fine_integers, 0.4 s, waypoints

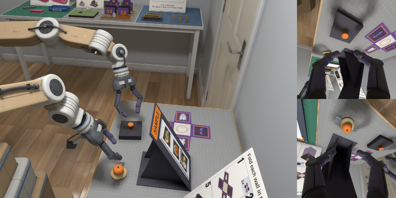R 558 -129 132, 51 14 -85, -26 97 0, 53, tips 0 -35 146, 0 35 146. L 613 79 112, 20 -46 -87, 92 40 0, 36, tips 0 27 146, 0 -26 146. Base. Camera 611 -670 727, 8 80 -59, 100 -8 1
55791,-12915,13250,-3398,25676,1029,5319,0,-3516,14562,0,3463,14648,61275,7874,11210,14685,22403,-3890,3602,0,2704,14641,0,-2559,14640,0,0,0

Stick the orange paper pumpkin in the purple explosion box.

55678,-12958,12356,-3399,25675,1032,5368,0,-3543,14566,0,3501,14653,61153,7957,10495,14692,22400,-3879,3302,0,2403,14541,0,-2361,14640,1,0,1
